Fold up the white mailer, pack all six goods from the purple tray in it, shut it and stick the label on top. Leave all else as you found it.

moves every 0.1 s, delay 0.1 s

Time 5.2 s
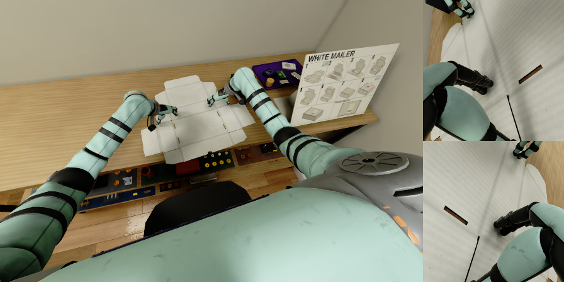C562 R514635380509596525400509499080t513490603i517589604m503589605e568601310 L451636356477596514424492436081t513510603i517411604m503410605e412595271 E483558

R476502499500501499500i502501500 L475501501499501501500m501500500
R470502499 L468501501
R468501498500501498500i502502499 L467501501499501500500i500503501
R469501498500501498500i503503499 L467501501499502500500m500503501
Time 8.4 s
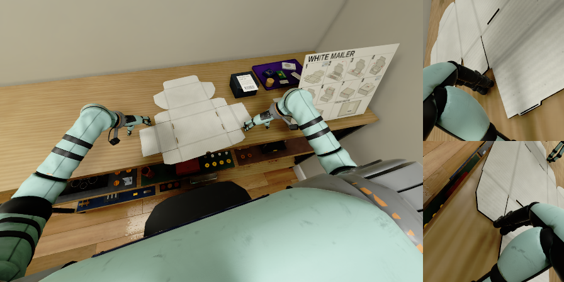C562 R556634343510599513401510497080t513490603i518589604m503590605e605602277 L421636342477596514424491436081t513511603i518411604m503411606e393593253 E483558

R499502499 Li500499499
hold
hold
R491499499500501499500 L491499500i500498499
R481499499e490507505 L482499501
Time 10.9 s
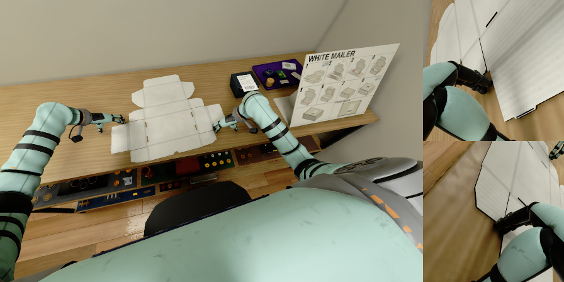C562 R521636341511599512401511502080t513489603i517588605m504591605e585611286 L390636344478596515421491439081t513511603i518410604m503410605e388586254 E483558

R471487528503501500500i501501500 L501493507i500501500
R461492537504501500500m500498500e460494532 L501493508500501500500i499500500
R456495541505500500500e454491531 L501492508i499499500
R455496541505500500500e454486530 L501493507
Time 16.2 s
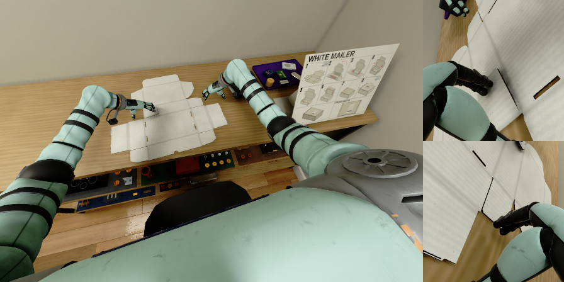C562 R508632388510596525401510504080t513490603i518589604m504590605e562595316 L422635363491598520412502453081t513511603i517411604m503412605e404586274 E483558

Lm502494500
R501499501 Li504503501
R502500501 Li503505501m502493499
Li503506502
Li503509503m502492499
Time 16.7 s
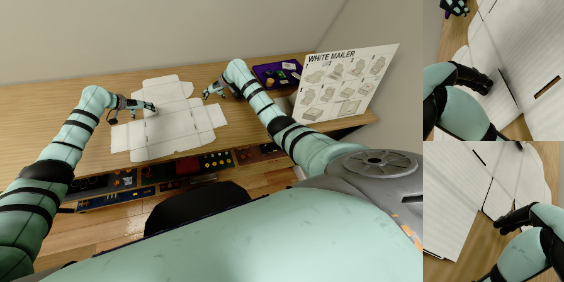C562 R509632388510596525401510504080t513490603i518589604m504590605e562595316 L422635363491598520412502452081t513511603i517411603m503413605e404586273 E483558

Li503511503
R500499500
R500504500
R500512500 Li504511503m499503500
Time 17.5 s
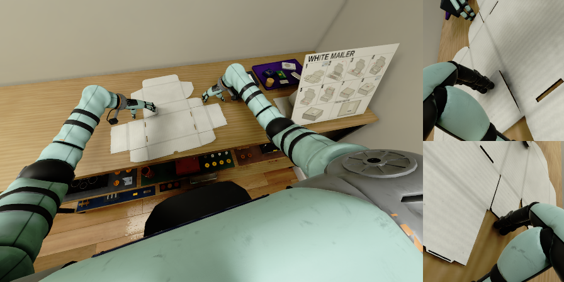C562 R507636388510596525401509504080t513490603i517589604m504589605e561596315 L423635363492598520412502452081t513511603i517414605m504409605e404586274 E483558

R494499498 Lm500501500
R496495499499499500500
R497489500499498503500i502501500 Li505512502
R496484500498497507500
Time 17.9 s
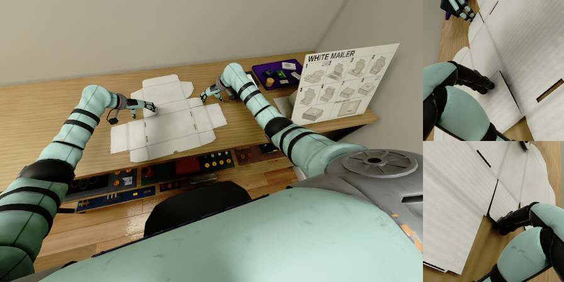C562 R505635387509597524400508503080t513490603i517587605m504589605e560596316 L423634363492598520412502453081t513511603i517414605m503410605e404586274 E483558

R495484500496496511500i502504499
R493486500495495513500
R489486498496495513500i501507497 Li505512503
R484485496496496512500i501508497
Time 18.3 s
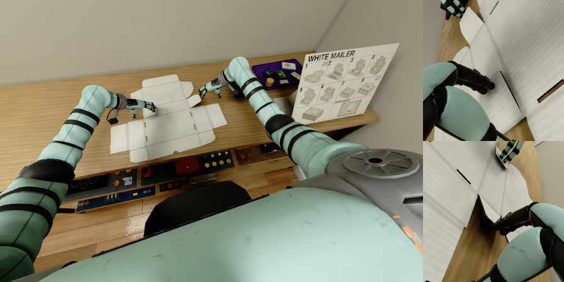C562 R502629387491598519400492497080t513489603i517584606m504589605e560594317 L423634363492598520412502452081t513511603i517415605m503410605e404586273 E483558

R478487495497496510500i502509497 Li505511502
R473490493498496507500i502509496
R469497491499496502500i502508497
R467503491501497497500e477500499
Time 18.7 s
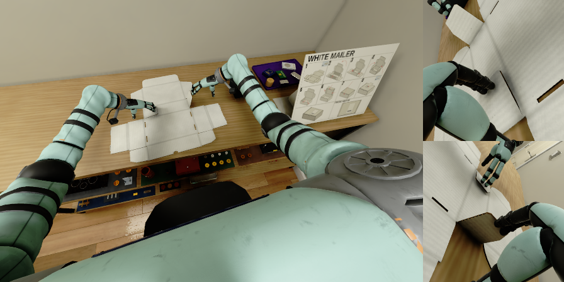C562 R492623384477596514403478491080t513489603i518592603m504589605e556593318 L423634363492598520412502452081t513511603i517415605m503410605e404586274 E483558

R468509491503499492500i501501500e477500498
R470514490505500487500i501497502
R476517492505500486500i500493503
R483519494504499488500i500489505
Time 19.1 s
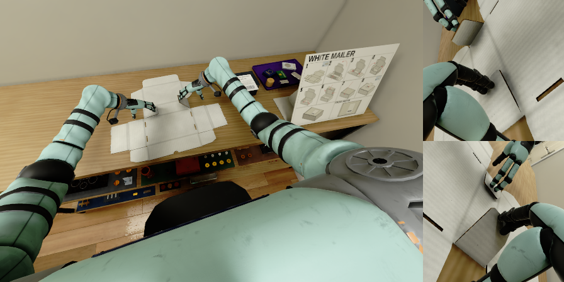C562 R479627381489598518401491489080t513489603i519599599m504589605e547592318 L423635363492598520412502452081t513511603i517414605m503410605e404586274 E483558

R490519497503499491500i500488506
R495521498i500486506
R497516499500499498500i499489504
R499508499i499493502
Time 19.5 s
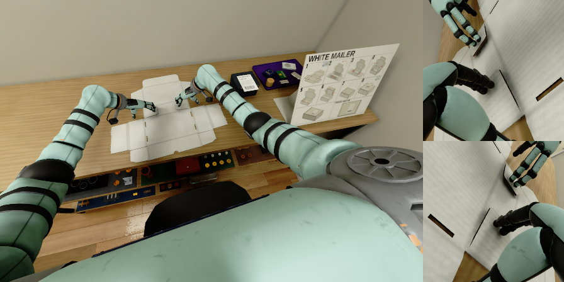C562 R475635379497598521401500488080t513489603i518590604m503589605e541591317 L423635363492598520412502452081t513511603i517413605m503410605e404586274 E483558

R500508499500500498500i500493502 Li506513503
Rm501502500
hold
Ri502494502m501502500 Li506512502
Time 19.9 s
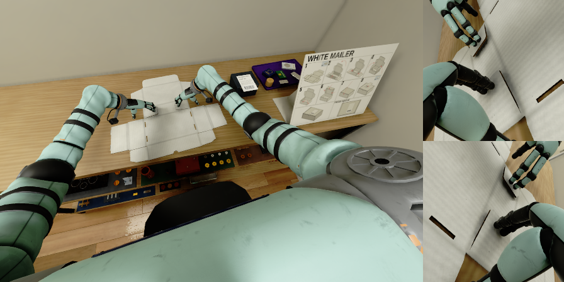C562 R474635379496598521401498487080t513490603i517589604m503589605e541591318 L423634363491598520412502452081t513511603i517414605m503410605e404586274 E483558

R503501501 L495501497
R508486503500502497500 L490487495498500502500
R517473505500503499500m501501500e520496507 L482475491499498501500
R526470504500503501500m500499500e528496508 L476469487500497500500
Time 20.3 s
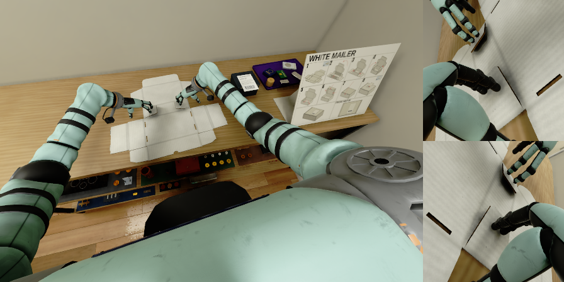C562 R477631379497598521401499489080t513489603i518584606m504590605e543591316 L420631361491598519413501451081t513511603i523425607m503410605e403585271 E483558

R533476496500503501500i500503499 L476475478501497499500i498491499
R534485482500504501500i499505498 L484486464501496499500i496486498
R531494468499505501500i499505498 L492494454500496499500i496487497
R525500456499504500500 L496500446499496500500i497493498
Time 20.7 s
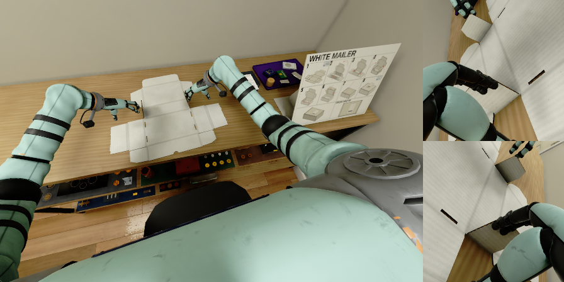C562 R491623375497598521400498495080t513489603i518586605m504590605e557594316 L411623349490598520416502446081t513511603i520415606m503410605e391585260 E483558

R517503448500503497500i500502500 L496504441499496502500
R509506441501503495500e521521469 L495506438498497504500e483502444
R504508437501503495500e515521467 L494507436497498505500e487498444
R502508436501503495500e512518469 L493508435497498505500
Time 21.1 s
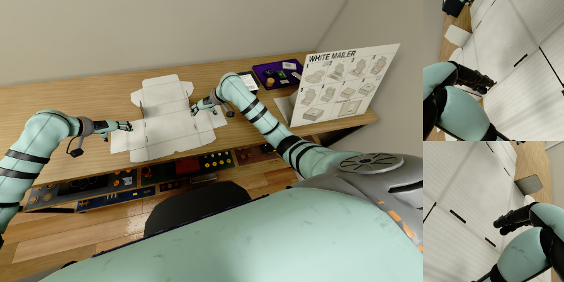C562 R497625352502597523400502500080t513489603i518589604m504590605e571605303 L409625323484597518419498442081t513511603i518411604m503410605e382587236 E483558

R501510443501502495500e508515471 L494511442498498504500
R501515456500501496500e504513474 L495516456498499504500
R501515472499501497500 L497515472498499503500
R501508488 L499508488
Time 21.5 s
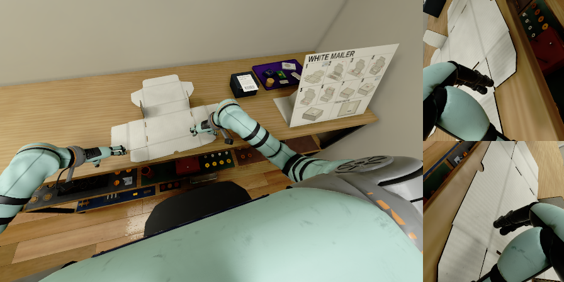C562 R497631331509596525400509504080t513489603i518589604m504590605e575612291 L406630302477596515421491440081t513511603i518411604m503410605e379584214 E483558

hold
L501499500
hold
hold
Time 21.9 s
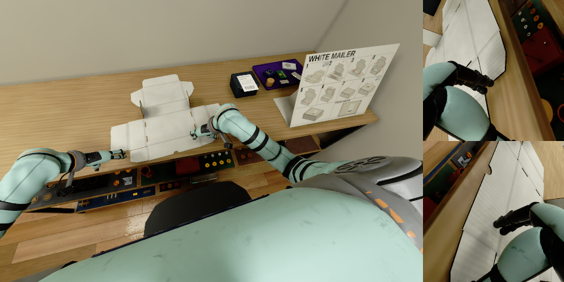C562 R498632329510596524401510504080t513489603i518589604m504590605e576613288 L406632300477596514421490439081t513511603i518411604m503410605e379584211 E483558

hold
R501498498 L501498498
hold
R501499499
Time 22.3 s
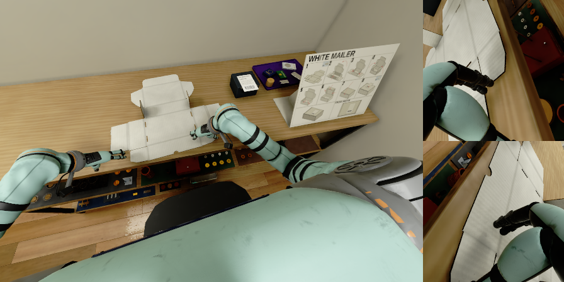C562 R498632329510596524401510504080t513489603i518589604m504590605e576613288 L406632299477596514421490439081t513511603i518411604m503410605e379584211 E483558

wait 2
R501510500501500500500 L501508500
R501520500 L502516500
R501514499 L504511500
L506503501
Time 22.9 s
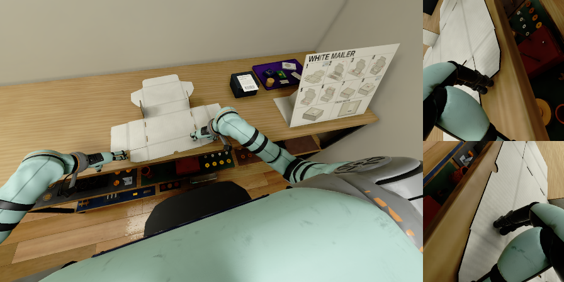C562 R497635329510596525400509504080t513489603i517589604m503589605e576614286 L406635300477596514421490439081t513511603i518411604m503410605e380586211 E483558

L508500503
Rm502499501 L507500503
Ri503498501 L505497502
Rm503499501 L503493502500501498500
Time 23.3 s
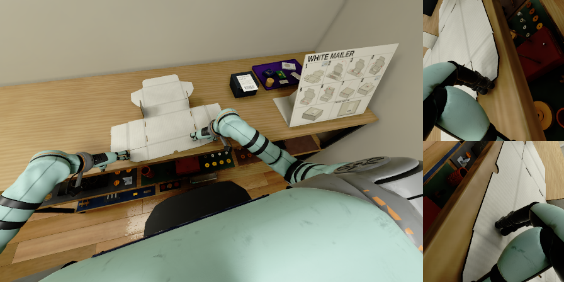C562 R497636329508596526400507504080t513489603i516590604m502590605e577614286 L408636301477596515421491439081t513511603i517415605m503411605e381587213 E483558

Ri504499501 L503487503501503494500i501494498
Rm503500501 L505483503502504491500i501492497
L507483504504504488500i502490497
R502506500i504500500 L508485505505505486500i502488496
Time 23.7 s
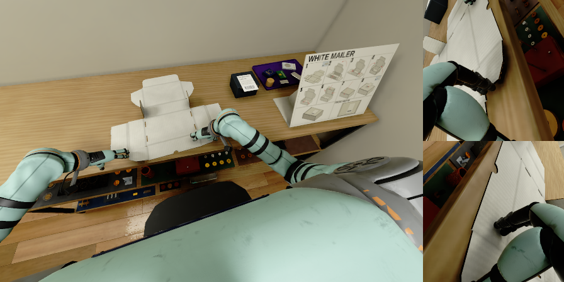C562 R497636329508596526400507504080t513489603i517589604m503589605e577614286 L410632301485597517419498442081t513511603i517418606m503411606e380585212 E483558

L513485507504505487500i503486495
L519485508503505489500i503485495
Rm503501501 L523487510503504492500i502491496
R502506500499499496500i504501500m503501501 L526490510502504495500e506511512
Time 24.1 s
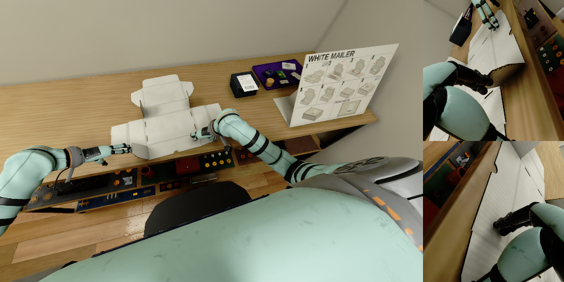C562 R497636329507596526400507504080t513489603i518588604m503589605e577614286 L415626304505597523416517448081t513511603i519408603m503411605e380586213 E483558

L530497510501503499500i500498499
L532503511499502504500i499500500
L531509510497501509500i499502501
L527513509496500513500i499503501
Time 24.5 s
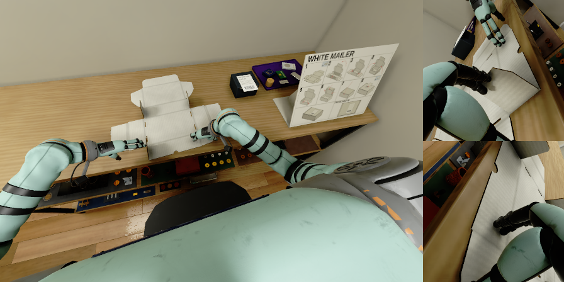C562 R497636329508596526400507504080t513489603i518590604m503590605e577614286 L428625309507597524414518452081t513511603i519404601m503411605e383591221 E483558

L521515507497500513500i499504502
R501505500i503499500 L515516505498501510500i499504501
R502497500 L510517503498501505500
R506489501 L507517502i500503501
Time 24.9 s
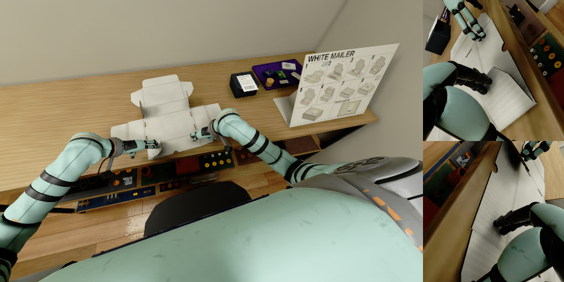C562 R497636329508596526400507504080t513489603i519590604m504590605e576614286 L437632312490598519412500452081t513511603i518408603m503411605e386594231 E483558

R517486505i500499501m500499500e509495506 L504509500
R529490508i498500500m498500499e519494500
R537496512i497500500m498500499 Li502502501m501498500
R542499514 L501507500498501503500
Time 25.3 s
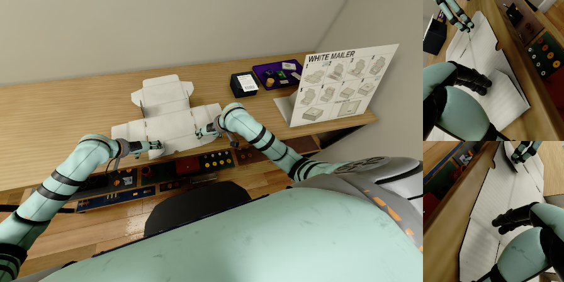C562 R505632331510596525401510503080t513489603i520589604m505590606e582612288 L439635313491598519412501452081t513510603i516410603m502412605e388596232 E483558

R544500514m499500500 Li503503501m502497501
R541500513e527490491
R525500508 L501507500498500503500i504504501m503496500
R508499503 Li504505501
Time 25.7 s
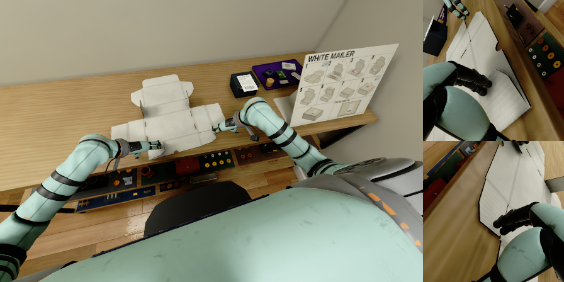C562 R523632337510596525401510503080t513489603i518589604m503590605e595607284 L439635313491598520412502453081t513511603i516411604m502413605e388596231 E483558

Li504506502m503494500
Li504507502m503494500
Li504509503m503493500
L501507499i504511503
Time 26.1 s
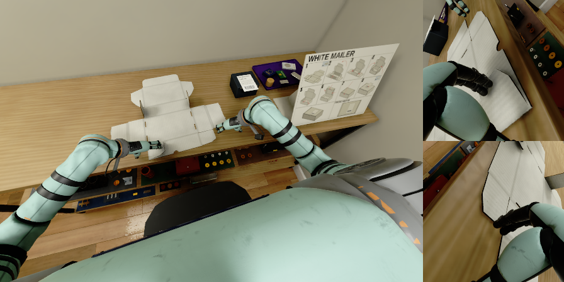C562 R525631338511596525401510503080t513489603i518589604m503590605e596606284 L439635313491598520412502452081t513511603i517411604m503413605e388596231 E483558

R500500501 Li504512503m503492499
R500500502 Li503514503
Li503515504m503491499
Li504514503m502493499
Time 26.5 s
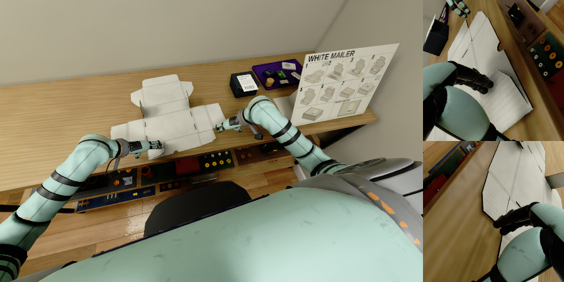C562 R524632338511596525401510503080t513489603i518589604m503590605e596606284 L439635313492598520412502452081t513511603i517413604m505409605e388596231 E483558

hold
Lm500499500
R500504500 Lm498503500
R499513500 Lm498505501
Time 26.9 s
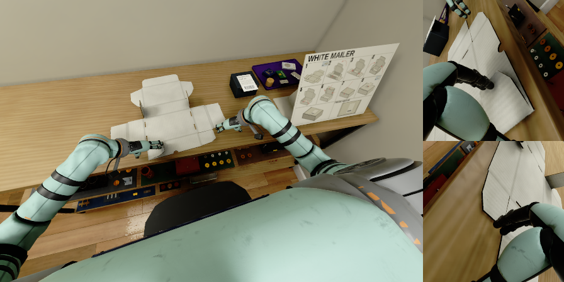C562 R524632338511596525401510503080t513489603i518589604m503590605e595606284 L439634313492598520412503452081t513511603i517414605m506405605e388596231 E483558

R497514499 Li505513503m498505501
R495506499 Lm499503500
R493501498
R492501498i501501500
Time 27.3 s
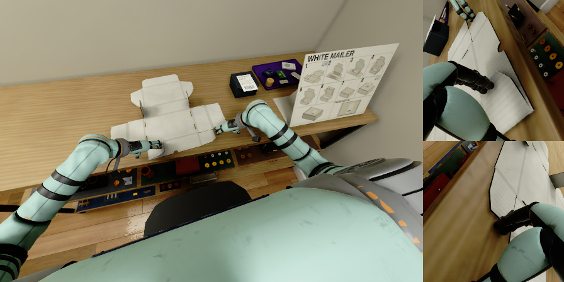C562 R523636338510596525400509503080t513489603i517588604m503590605e594608282 L439635313492598520412502452081t513511603i516414605m504410605e388596231 E483558

R494499498500500500500
R496495499i502501500 Li506512502
R497490500498498503500i502502499
R496484500497496507500i502504499
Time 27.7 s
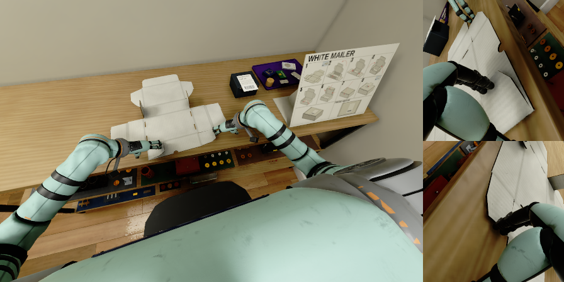C562 R521635337509596525400508503080t513489603i517586605m503590605e593608283 L439634313492598520412503452081t513511603i517414605m504410605e388596231 E483558

R495483499496496510500i502505498e502498501
R493486499496496513500i502507497 Li506513503
R489487498496495514500i502509497
R484485496496495513500i502510496
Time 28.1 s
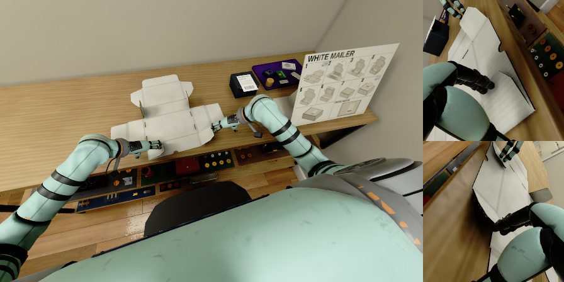C562 R518629337491598519400492497080t513489603i517583606m503590605e594607283 L439635313492598520412503452081t513511603i517414605m504410605e387596231 E483558

R479486495497495510500i502510496 Li506512502
R475489494498496506500i501507497
R471494493500497503500e481507507
R469500491501498499500i500505498e477508506
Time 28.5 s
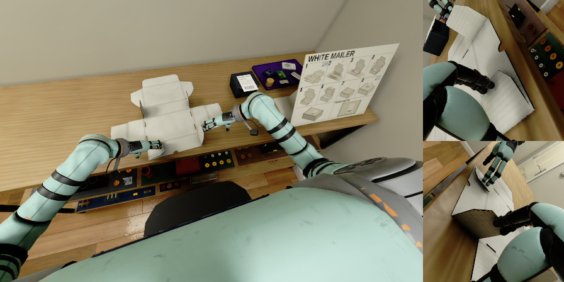C562 R508624335478596514403479491080t513489603i519591604m503590605e591608286 L439635313492598520412503452081t513511603i517414605m504410605e388596231 E483558

R469506490502499494500e476506509
R471512490504499488500i499501499e474504512
R475515492505500486500i499500500
R482515494504500489500i499498501
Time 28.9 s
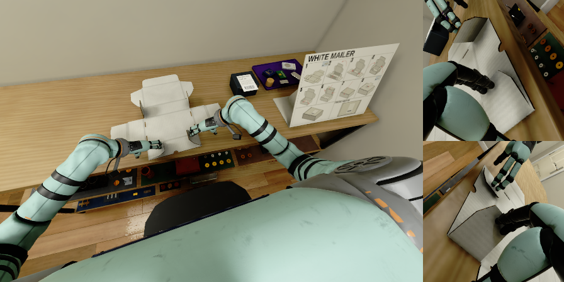C562 R495628331490598518401492488080t513489603i518594602m503590605e580611290 L439635313492598520412503452081t513511603i517414605m504410605e388596231 E483558

R488516495502499493500i500498501
R492518497501499497500i500497501
R496514498501499499500i500497501
R499508499i500498501
